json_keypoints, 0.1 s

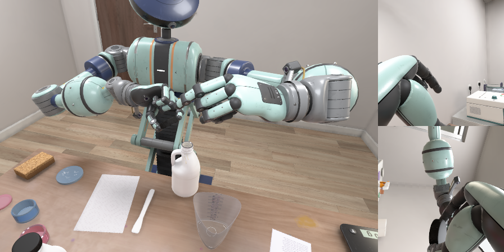R 543 171 1095, 84 51 -20, -36 79 50, 22, tips 15 22 124, 15 72 125, 6 45 63, -10 43 56. L 627 248 1176, -3 -83 -56, -64 45 -62, 40, tips 15 -9 125, 15 -84 126, 7 -44 74, -10 -40 66. Camera 943 304 1348, -83 -17 -53, -23 97 5
{"right": {"points": [442.2, 109.8, 1118.9, 550.2, 154.6, 1084.7, 535.0, 187.6, 1105.6], "thumb": [14.9, 21.6, 124.4], "index": [14.9, 72.4, 125.2], "middle": [6.3, 44.8, 63.0], "ring": [-10.0, 43.1, 55.7]}, "left": {"points": [631.0, 346.7, 1243.7, 607.8, 260.9, 1157.8, 645.9, 234.1, 1194.9], "thumb": [14.6, -9.3, 124.7], "index": [15.0, -84.2, 125.7], "middle": [6.6, -43.7, 73.9], "ring": [-10.1, -39.8, 65.6]}}

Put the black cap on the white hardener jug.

{"right": {"points": [417.6, 119.2, 1117.2, 519.8, 164.2, 1071.2, 511.0, 187.2, 1082.0], "thumb": [16.0, 38.5, 121.1], "index": [17.2, 55.2, 121.3], "middle": [6.3, 44.8, 62.9], "ring": [-10.0, 42.3, 56.5]}, "left": {"points": [626.9, 336.0, 1254.1, 602.7, 266.1, 1155.0, 637.6, 231.4, 1188.9], "thumb": [14.6, -9.4, 124.7], "index": [14.9, -84.7, 125.7], "middle": [6.6, -43.7, 73.2], "ring": [-10.1, -40.2, 64.9]}}
